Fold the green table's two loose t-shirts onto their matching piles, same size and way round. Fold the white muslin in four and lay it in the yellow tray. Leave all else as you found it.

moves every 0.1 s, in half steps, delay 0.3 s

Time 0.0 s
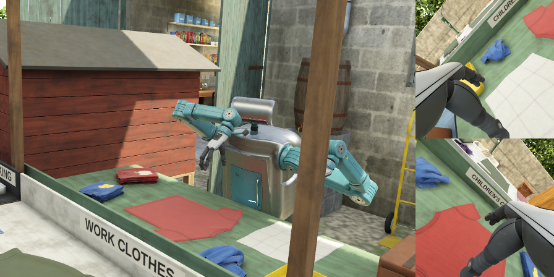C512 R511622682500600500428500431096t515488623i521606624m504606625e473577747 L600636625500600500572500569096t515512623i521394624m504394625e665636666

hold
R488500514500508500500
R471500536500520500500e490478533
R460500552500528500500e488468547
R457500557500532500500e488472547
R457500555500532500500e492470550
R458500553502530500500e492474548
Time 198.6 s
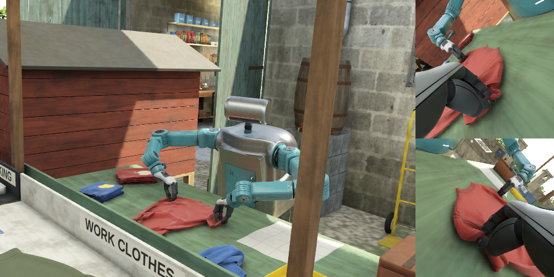C512 R464679728514598488574481435000t515542622i519556625m504554624e440627817 L523679670490599513559516421000t515456622i519443624m505446624e609625638

Lt503481491
Lm500505498
hold
hold
Lm500504498
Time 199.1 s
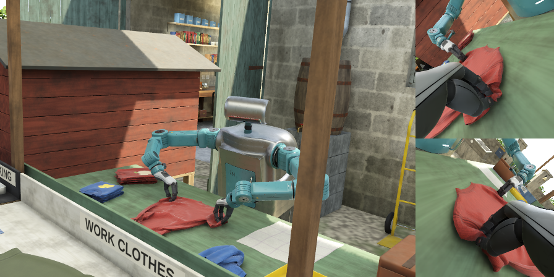C512 R464679728514598487574481435000t516542622i520556625m504554624e440627817 L523679670490599513559516421000t517456622i523444625m504447623e609625638

R500500500
R502492499501500502500
R505480495505500505500 Lm501504498
R508474492506500508500
R511474490506500508500
R513476489506500508500
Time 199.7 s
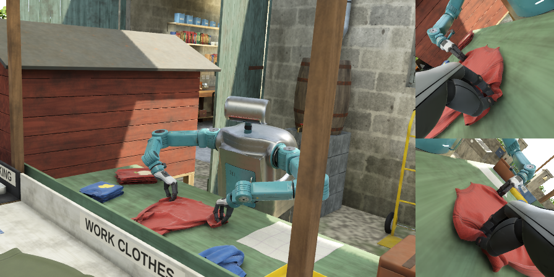C512 R464679727513598488574482435000t516542622i520556625m504554624e440627817 L523679670490599513559516421000t517456622i524444625m504447623e609625638

R514476487506500508500
R516478485507500506500
R518480486507500506500
R520484484506500508500
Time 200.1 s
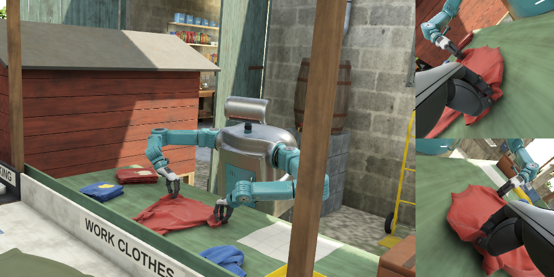C512 R466673726508599493575489435000t516542622i520556625m504554624e439623813 L523679670490599513559516421000t517456622i525444625m505447623e609625638

R521486482506500508500
R521488481506500508500e498478467
R521492481506500508500
R521496481506500508500
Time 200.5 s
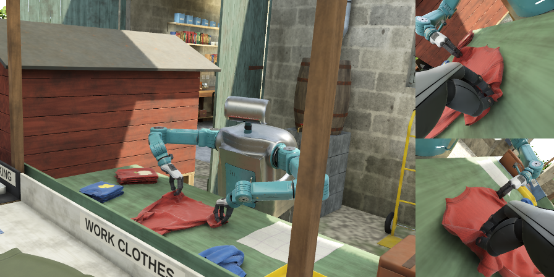C512 R470669723502600498575497434000t516542622i520556625m504554624e438620807 L523679670490599513559516421000t517456622i525444625m505447623e609625638

R521500481506500508500
R521502481506500508500
R521504482506500508500
R519506482506500508500
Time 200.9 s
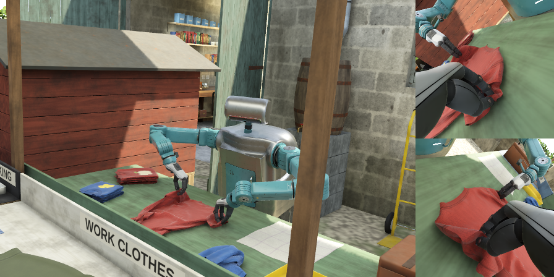C512 R474667719497600503575505434000t516542622i520556625m504554624e437616799 L523679670490599513559516421000t517456622i525444625m505447623e609624638

R518510484506500508500
R518514486506500508500
R516516485506500508500
R514518487506500508500
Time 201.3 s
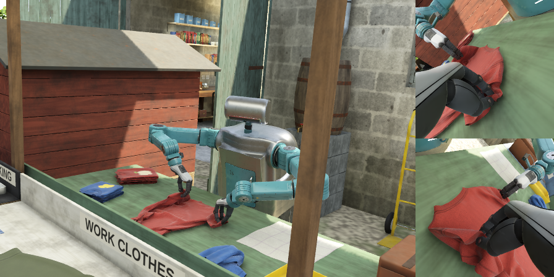C512 R478668715491599508575512435000t516542622i520556625m504554624e438615791 L523679670490599513559516421000t517456622i525444625m505447623e609624638

R511520490506500508500
R510522492507500506500
R508524494505500505500e506496475
R505516497503500505500e504494484
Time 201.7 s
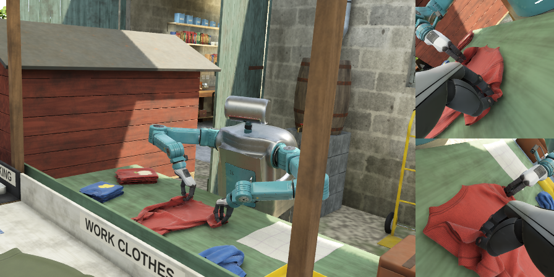C512 R481671712485598513574520435000t516542622i520556625m504554623e439614783 L523679670490599513559516421000t517456622i525444625m505447623e609624638

hold
hold
hold
L500502500
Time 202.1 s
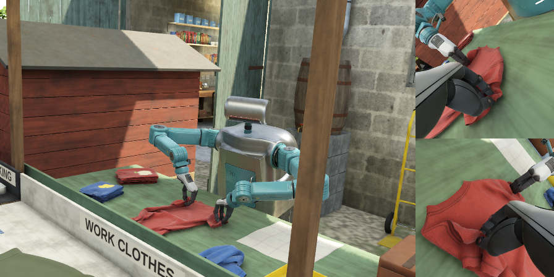C512 R483676711481597517573526436000t516542622i520556625m504554623e440614779 L523679670491599513559516421000t517456622i525444625m505447623e609625638

hold
R500500498
R507500496
R515500491
R517500488
R515500489
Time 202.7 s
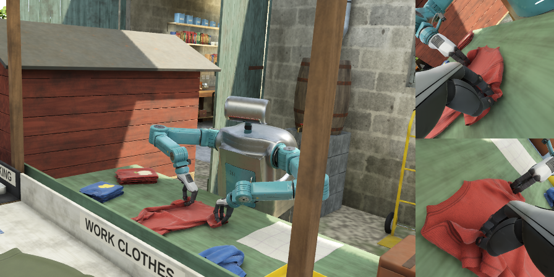C512 R483676711480597517573526436000t516542622i520556625m504554623e440614778 L523679670490599513559516421000t517456622i525444625m505447623e609625638

R513500491
R510500492m500494498
R508500494499500498500t502515494i500487495m500496499
R505500495497500495500t500503499i501496498m500501500
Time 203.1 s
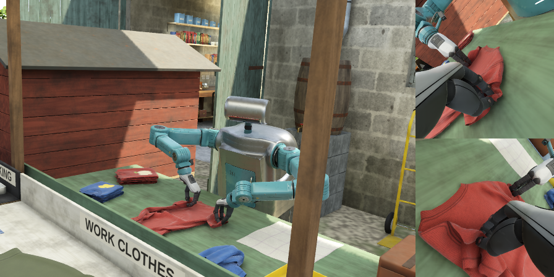C512 R486676709480597517573526436000t516542622i520556625m504554623e441614775 L523679670490599513559516421000t517456622i525444625m505447623e609625638

R503498497497500495500t499493502i501503500m500507501
R503498497497500497500t499493502m500506501
R503498497497500497500t499487502i500508501m500510501
R502500499497500495500t500494501i500504501m500503501
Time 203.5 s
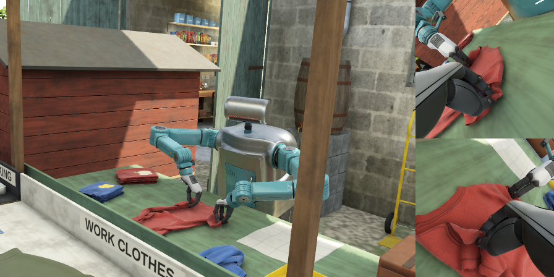C512 R488676707482597516573524436000t516542622i521556625m504554624e442614774 L523679670490599513559516421000t517456622i525444625m505447623e609625638

R502500499495500495500t500492500i500507500m500506500
R505498497495500495500t500499500i500501500m500501500
R508498494495500495500t500496500i500504500m500504500
R509498490495500495500t500498500i500502500m500502500
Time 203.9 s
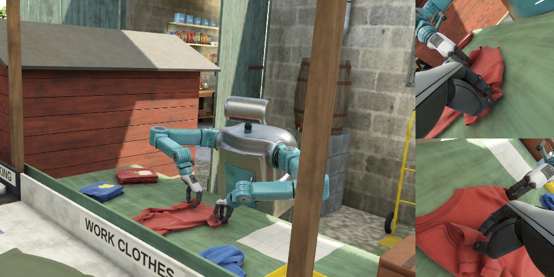C512 R489675706485598514574520436017t515531625i521562625m504563625e441615775 L523679670490599513559516421000t517456622i525444625m505447623e609625638

R511498488493500494500t500497500i500504500m500503500
R513496489494500492500i500501500m500501500
R512496493494500492500t500498500i500502500m500502500
R508496494494500492500
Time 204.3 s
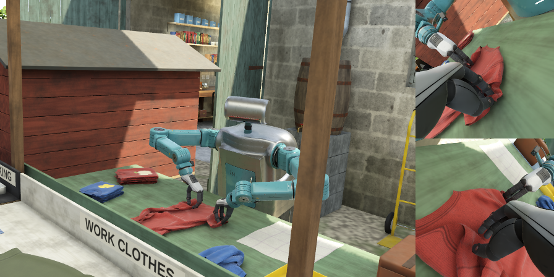C512 R490675705489599510574515435024t515528624i521566625m504566625e441617776 L523679670490599513559516421000t517456622i525444625m505447623e609625638

R503492497495500495500
R500486498497500495500t500499500i500501500m500501500
R500480500497500497500
R498474501497500497500t500499500m500501500
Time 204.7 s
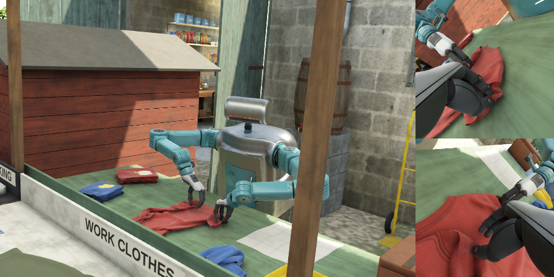C512 R493674703494600505575508434028t515526624i521568625m504568625e441618776 L523679670490599513559516421000t517456622i525444625m505447623e609625638

R497464503497500495500e497482512
R495458505i500501500
R495454505497500497500t501499500
R492454506497500497500
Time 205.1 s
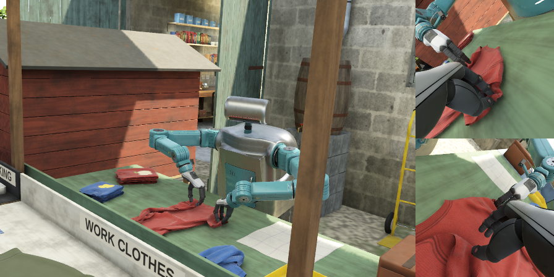C512 R493670703497600502575504434029t515525624i521569625m504569625e440618778 L523679670490599513559516421000t517456622i525444625m505447623e609625638

R495470505
hold
hold
hold
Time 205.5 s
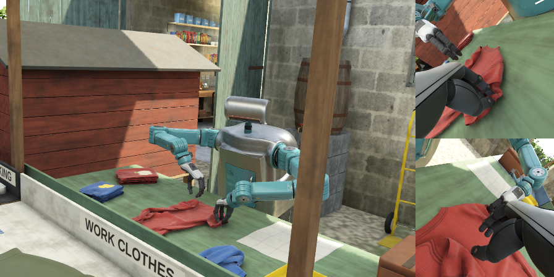C512 R492660704500600500575500434031t515524624i522570625m504570625e440614781 L523679670490599513559516421000t517456622i525444625m505447623e609625638

R474494514500506500500 L497486503496500499500
R448490526500510500500 L494470507495498497500
R437488532500512500500 L489464510495498495500
R437490530500512498500e492498556 L489466510497498495500
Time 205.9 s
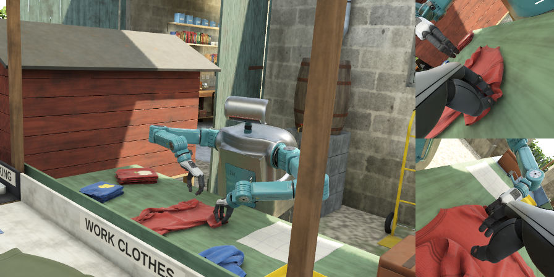C512 R491659704500600500575500434031t515524624i522570625m504570625e440613781 L523679670491599513559516421000t517456622i525444625m505447623e609625638

R439490528500510500500e495494552 L489468510497498497500
R442490527500510500500t500499500m500501500 L489468512495498497500
R445492521500512500500 L486468513495498497500
R446494518502512500500 L484470515497498495500
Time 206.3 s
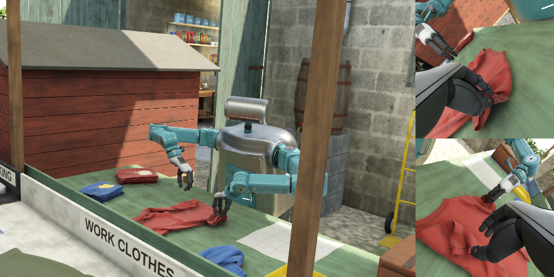C512 R478656711500600500569500427031t515524624i522570625m504570625e438613793 L521672672494599509561511421000t517456622i525444625m505447623e607622638

R452494513502512500500 L484472517497498495500e476476498
R457494506500512500500i500501500 L484472517495498497500
R464496497500512500500 L481474518495498497500
R469500490500512500500 L479478519495498497500
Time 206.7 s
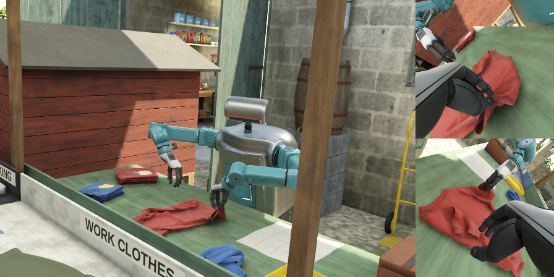C512 R466655716500600500562500422032t515523624i522570625m504571625e437613802 L518665675497600506562507422000t517456622i525444625m505447623e603618637

R473500483500514502500 L479480519497496497500
R478500480500516502500 L478482521497496497500
R481500479500516500500 L478482521495498497500
R479500478500518500500 L478484523495498495500
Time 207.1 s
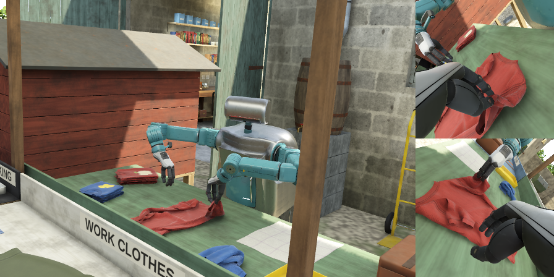C512 R458654715501600500555500416033t515523624i522571625m504571625e438613804 L514660679499600501564502423000t517456622i525444625m505447623e596613637

R477500478500518500500 L478490523497498495500
R477500478500516500500 L476494523497498497500e466480506
R477502478500516502500e500490490 L476498521495498497500
R477502478500518502500 L476500521495498497500
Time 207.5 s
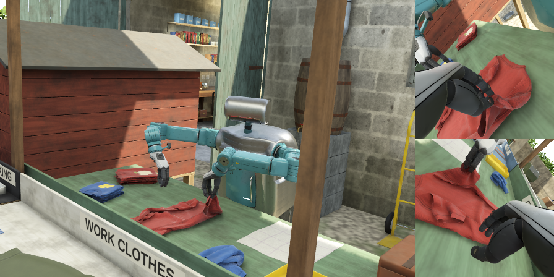C512 R453654710500600500544500410033t515523624i522571625m504571625e437613802 L509656684503600498565497424000t517456622i525444625m505447623e589610637

R477502476500518500500 L478502523495498497500
R478502474500518500500t500499500m500501500 L478502523495498497500
R476504473500518500500 L478504521497498497500
R476502473500516500500 L478506521497498497500
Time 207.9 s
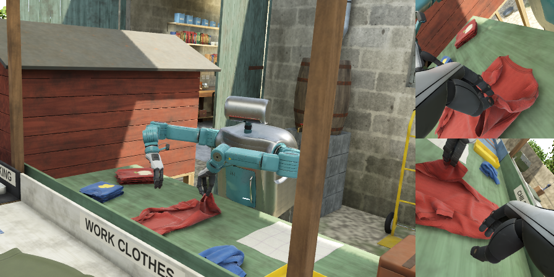C512 R448654705500600500532500405033t515523624i522571625m504571625e438611799 L504656688506600495566492425000t517456622i525444625m505447623e581606639

R476504473500516500500 L479510519495498497500
R476506473500518502500 L479512519495498495500
R476506471500518502500 L481516520497498495500
R479504470498518500500i500501500 L483520518497498497500
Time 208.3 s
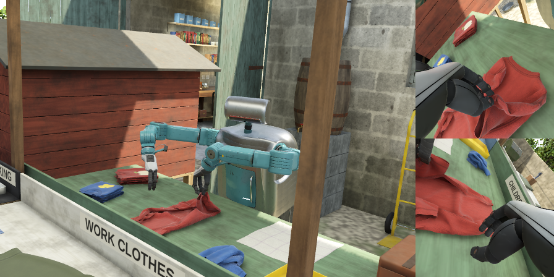C512 R443655699501600501519500402034t515522624i522571625m504572625e438611794 L500657693508599491567488427000t517456622i525444625m505447623e573604642

R477506470498518500500 L484524517495496497500
R475506469500516502500e505492470 L484524515495498497500
R475508469500516502500 L486524513495498497500e474496514
R477508468500518500500 L489526512495498497500e476498513
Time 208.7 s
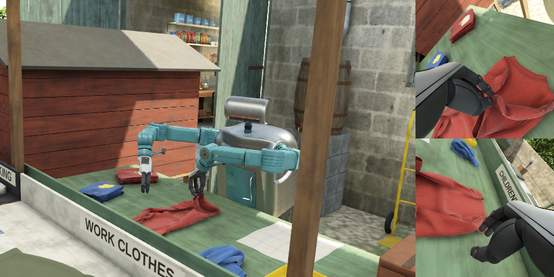C512 R438656693501600500506500400034t515522624i522571625m504572625e438611789 L496661697512599488568483428000t517456622i525445625m505447623e566604644

R478510466500518500500 L489526512495498497500e476502513
R476510465500518502500 L489530510497498495500e479504511
R476510463500518502500 L492532508497498497500e479508511
R478512466500516500500 L494530509497498497500
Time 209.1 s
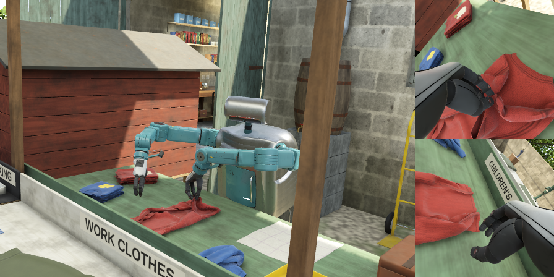C512 R433658686501600500493500400035t515522624i522572625m504572625e440610783 L493666700515598485568478430000t517456622i525445625m505447623e559604648

R487508478 L497518503497498497500
R496502493 L498506500
hold
hold
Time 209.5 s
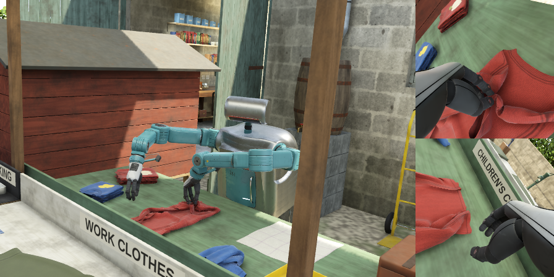C512 R428660679501600501481501402035t515522624i522572625m504572625e442611774 L492673701518597482569475432000t517456622i525445625m505447623e555605650

hold
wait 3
L498500510
L498502518498500500500
L497502520497500497500
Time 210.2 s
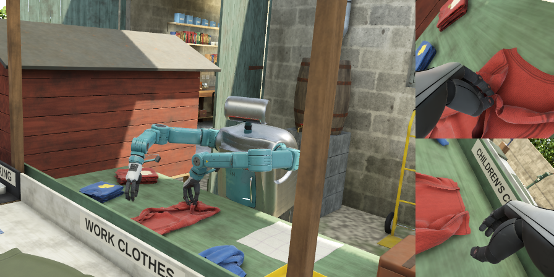C512 R427660679500600500481500402035t515522624i522572625m504572625e442611773 L491673701519597482569474432000t517456622i525445625m505447623e554606650

L498502518
L496500516499500498500
L497500514499500498500
L497500512497500497500
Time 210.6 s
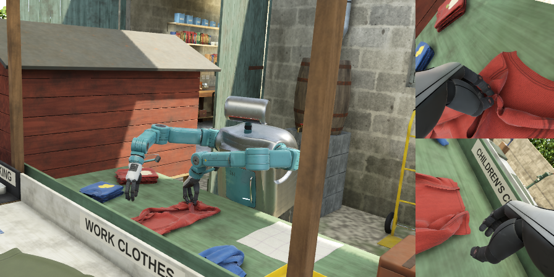C512 R427660679500600500481500402035t515522624i522572625m504572625e442611773 L491673705520596480568472433000t517456622i525445625m505447623e552605652

L496500509
L494500507500500500500t500487494i496512495m500502499
L495500505503500503500t499500500i497504499m500497501
L497500503505500505500t498510502i498496500m500493502
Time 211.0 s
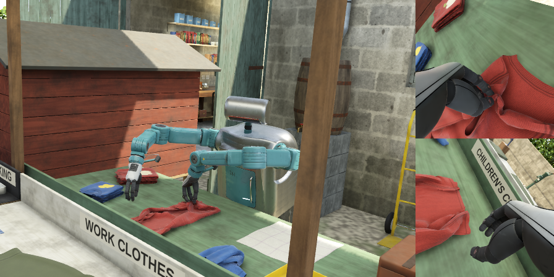C512 R427660679500600500481500402035t515522624i522572625m504572625e442611773 L490673707522595479568470433000t517456622i525445625m505447623e549605654

L498500501505500505500i498496500
L498498501505500505500t499515502i498491500m500491501
L499498504505500505500t500506501i499496500m500497500
L499498504505500505500t500508500i500493500m500493500
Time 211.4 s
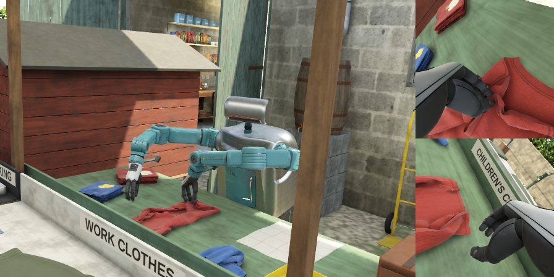C512 R427660679500600500481500402035t515522624i522572625m504572625e442611773 L489673708519596481569473433003t515461623i522443625m505443625e549605654

L495500505505500505500t500502500i500498500m500497500
L492500506507500506500t500504500i500496500m500496500
L489498510508500508500i500497500m500497500
L487498511508500510500
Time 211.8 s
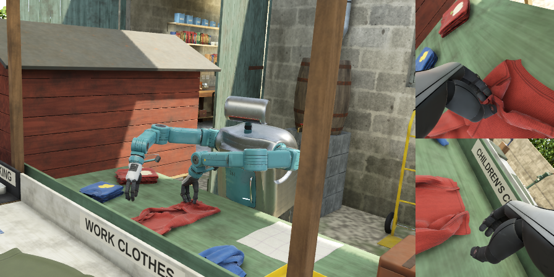C512 R427660679500600500481500402035t515522624i522572625m504572625e442611773 L489673709515598485570478432021t515471624i521436625m504436625e550606653

L486498513508500508500t500502500i500498500m500498500
L489498510510500509500
L490498506508500508500e508504494
L494494501506500508500
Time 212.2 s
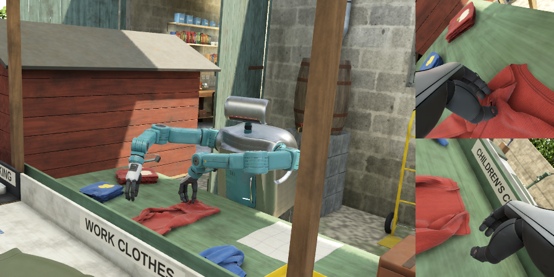C512 R427660679500600500481500402035t515522624i522572625m504572625e442611773 L486673712509599490571486431027t515474624i521432625m504432625e551608652

L496488499505500505500t500501500i500499500m500499500
L499480496503500503500
L499472494503500503500
L499464494503500503500
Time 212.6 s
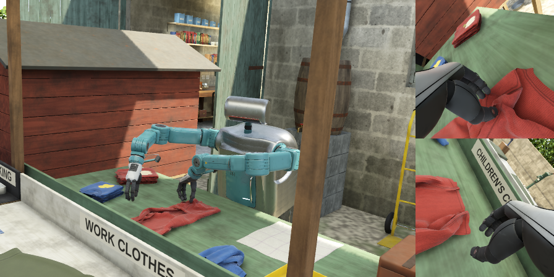C512 R427660679500600500481500402035t515522624i522572625m504572625e442611773 L484672713504600496571494430028t515475624i521431625m504431625e552610651

L500458492503500503500t500501500
L499454489503500503500
L500454490503500503500
L502470492
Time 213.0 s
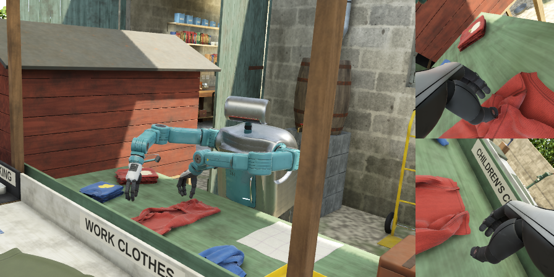C512 R427660679500600500481500402035t515522624i522572625m504572625e442611773 L484665712502600498571498430030t515475624i521431625m504430625e554608650

L500490498
hold
hold
L490504473500494500500e510500494
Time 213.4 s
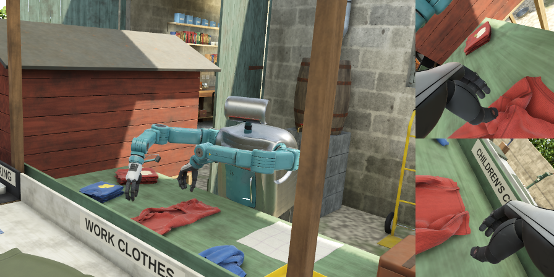C512 R427660679500600500481500402035t515522624i522572625m504572625e442611773 L484657710500600500571500430031t515476624i521431625m504430625e557606648

L482506446500488502500e515502491
L479508435500486502500e517508490
L478508437502486500500i500499500m500499500e515510491
L478508437501486502500
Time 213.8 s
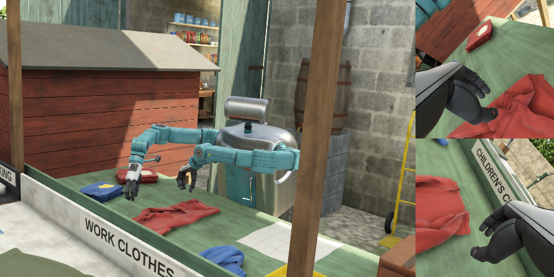C512 R427660679500600500481500402035t515522624i522572625m504572625e442611773 L482658706500600500573500432031t515476624i521431625m504430625e558606648

R500502500500502500500 L478508437500486502500
L477508437500486502500
L478506437500486500500
L478506437500486500500
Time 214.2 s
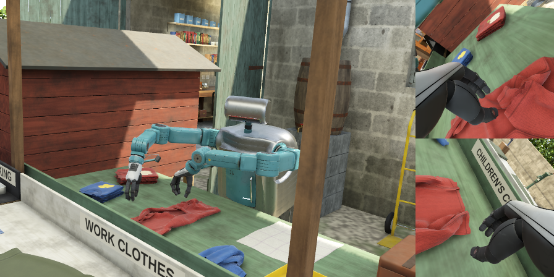C512 R427660679500600500481500402035t515522624i522572625m504572625e442611773 L478660693498600501580502440031t515476624i521430625m504430625e561608646

L478506437500486502500t501501500
L478508437500486502500e502504499
L478508437500486502500
L478506439500486502500
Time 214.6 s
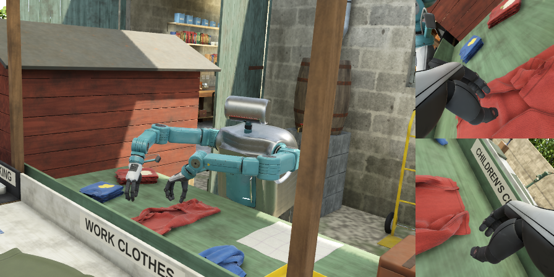C512 R427660679500600500480500402035t515522624i522572625m504572625e442611773 L472661679498600501586502449032t515476624i521430625m504429625e562611645

R500498500 L478506439500486502500
L478506437500486502500
L478508437500486502500
L478508437502486500500
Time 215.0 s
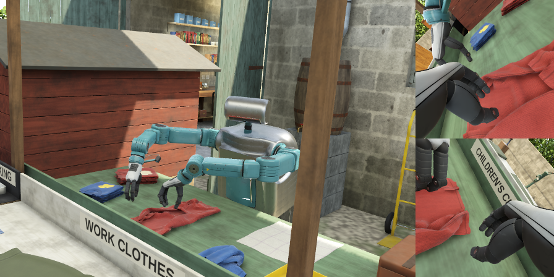C512 R427660679500600500480500402035t515522624i522572625m504572625e442611773 L468662665497600501591504458032t515477624i521430625m504429625e562613645

L478506437502486500500
L478508437500486502500
L479508443500488502500
L488504464500492502500
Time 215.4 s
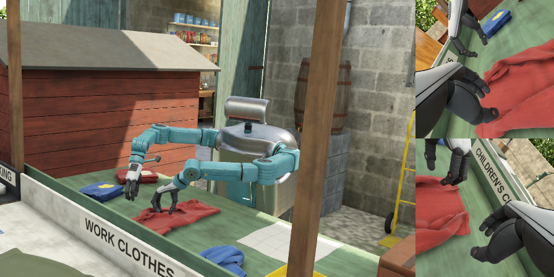C512 R427660679500600500480500402035t515522624i522572625m504572625e442611773 L463664652496600502595505468032t515477624i521430625m504429625e559616647

hold
hold
hold
R503506486498490500500 L500500490t500501500i500499500m500499500
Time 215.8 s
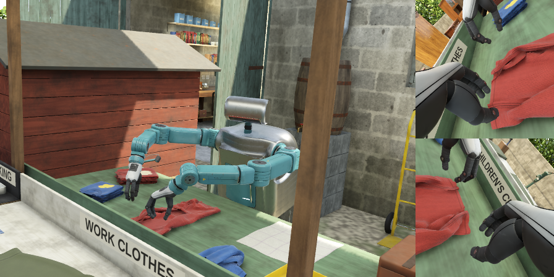C512 R427660679500600500480500402035t515522624i522572625m504572625e442611773 L459665642495600502597506475032t515477624i521430625m504429625e554618649

R506512475496482501500 L505502481e500496500
R508516469494480501500 L505506479500500502500
R509518473496478499500 L505506479
R506518477496478499500 L505508481501500502500
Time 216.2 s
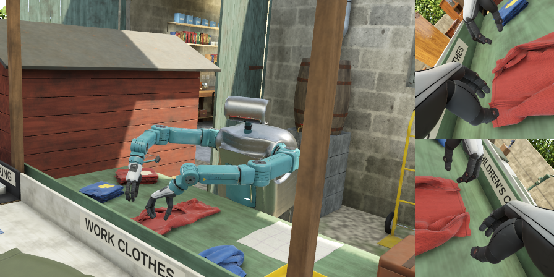C512 R428661677500600499485499401035t515522624i522572625m504572625e443612772 L459665641494600502597506475033t515477624i521429625m504429625e554618649

R505518479496478501500 L506510485
R505520481494480501500 L505512487
R504520484494480501500 L503512488500500502500t500501500i500499500
R502522490496478501500 L502512492
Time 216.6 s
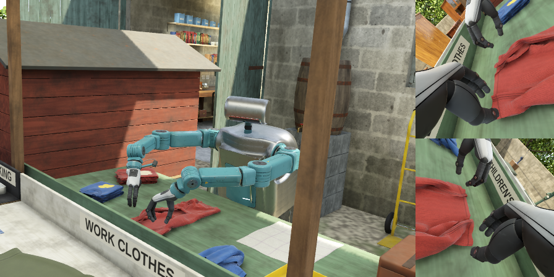C512 R429665671501600496501496400035t515522624i522572625m504572625e445617766 L461667636493600502597507475034t515478624i521429625m504429625e554619649

R501524494496480499500 L501514494500500502500
R501526496498488500500 L500520498
R500530500 L500526500
R500532500 L500532500
